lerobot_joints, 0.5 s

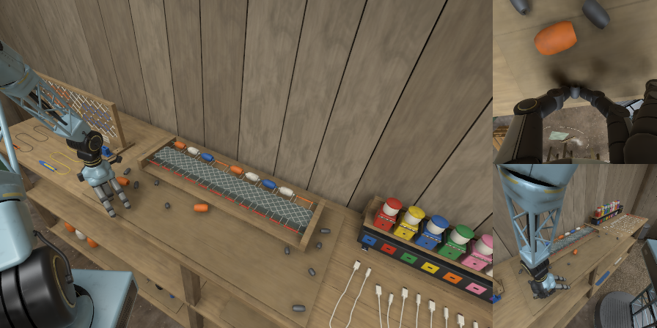R joints -34 50 -20 112 42 24 115, 635 197 35, 2 2 -100, -67 -74 -3, 15, tips 0 -20 175, 30 123 159, 0 19 177, -30 123 159. Torso joints 603. Base. Camera -111 -324 878, 76 -4 -65, 1 -100 7
{"j1.pos": -34.5, "j2.pos": 49.7, "j3.pos": -19.8, "j4.pos": 111.9, "j5.pos": 42.0, "j6.pos": 24.1, "j7.pos": 114.7, "grip.pos": 10, "thumb_x.pos": 0.0, "thumb_y.pos": -19.9, "thumb_z.pos": 175.4, "index_x.pos": 30.3, "index_y.pos": 122.7, "index_z.pos": 158.6, "middle_x.pos": 0.0, "middle_y.pos": 18.5, "middle_z.pos": 176.8, "ring_x.pos": -30.3, "ring_y.pos": 122.8, "ring_z.pos": 158.6, "t1.pos": 602.6, "forward.pos": 0.0, "left.pos": 0.0, "turn_left.pos": 0.0}

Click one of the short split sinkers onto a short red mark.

{"j1.pos": -35.2, "j2.pos": 47.6, "j3.pos": -21.0, "j4.pos": 112.8, "j5.pos": 41.3, "j6.pos": 25.3, "j7.pos": 115.3, "grip.pos": 0, "thumb_x.pos": 0.0, "thumb_y.pos": -10.9, "thumb_z.pos": 172.4, "index_x.pos": 30.3, "index_y.pos": 107.0, "index_z.pos": 169.4, "middle_x.pos": 0.0, "middle_y.pos": 5.4, "middle_z.pos": 172.8, "ring_x.pos": -30.3, "ring_y.pos": 107.6, "ring_z.pos": 169.8, "t1.pos": 602.6, "forward.pos": 0.0, "left.pos": 0.0, "turn_left.pos": 0.0}
